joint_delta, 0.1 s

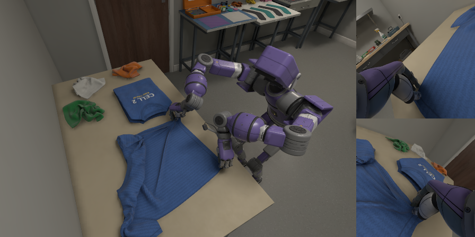R joints 145 31 -108 88 -107 103 -58, 619 -212 839, 1 -2 -100, 35 -94 2, 0, tips 13 42 123, 22 55 125, 4 57 126, -13 50 122. L joints 150 24 -111 98 84 -107 139, 561 144 839, 1 3 -100, -31 -95 -3, 8, tips 15 -35 124, 21 -59 125, 4 -58 125, -13 -59 122. Torso joints 223. Base. Camera 1000 492 1697, -34 -60 -73, -88 48 2

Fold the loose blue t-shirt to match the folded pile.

Rt507534481i497479490m501486494r500500500 L497489503488501499500505t500504500i500496500m500496500r500496500
